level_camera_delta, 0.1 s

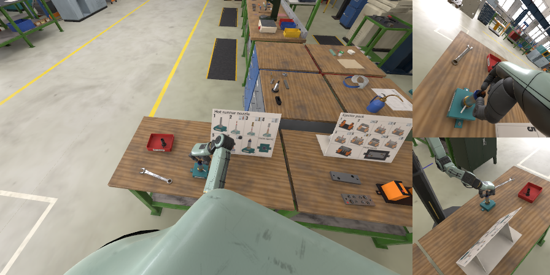R -36 806 452, 1 100 1, -92 0 40, 11, tips 22 35 129, 23 77 131, 8 52 89, -13 49 80. Base. Head -62 52. Camera 926, 0 79 62, 100 0 0

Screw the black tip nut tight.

R498499500499459501499t500498499i501494499m500500500r500500500 B500500500
